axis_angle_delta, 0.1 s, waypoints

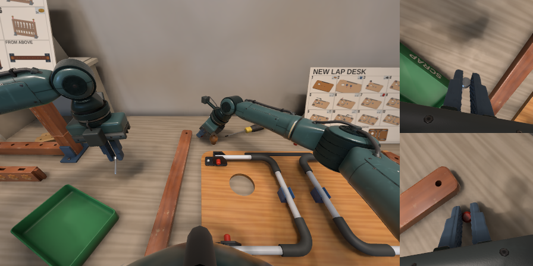R 631 -4 23, 28 50 -82, 87 -49 0, 13. L 398 227 141, 0 -1 -100, 12 -99 1, 12. Base. Head 0 40. Camera 114 0 459, 77 0 -64, 0 -100 0

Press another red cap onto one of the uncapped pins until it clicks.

right position: -0.1 0.0 4.6; rotation: 0.00 0.85 -0.53 0.3; gripper: 0.0
left position: 0.0 0.0 0.0; rotation: 0.00 -1.00 0.07 0.9; gripper: 0.0
base: 0.0 0.0 0.0
head: 0.3 -0.1
